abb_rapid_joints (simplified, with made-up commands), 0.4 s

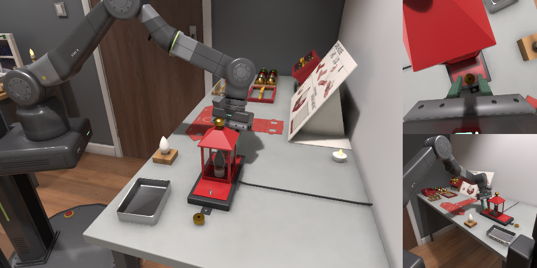R joints 13 64 53 -17 73 122, 659 -262 45, -20 -24 -95, -78 63 1, 35. Torso joints 430. Base. Camera 520 -906 451, 9 88 -47, 99 -12 -4
MoveAbsJ [12.8,63.6,52.7,-16.6,72.7,122.3], v10, fine, tool0;
g_MoveTo 35.4;
Set_torso [430.0];
Set_base [0.0,0.0,0.0];

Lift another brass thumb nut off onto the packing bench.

MoveAbsJ [12.8,63.6,52.7,-16.6,72.7,123.4], v10, fine, tool0;
g_MoveTo 16.3;
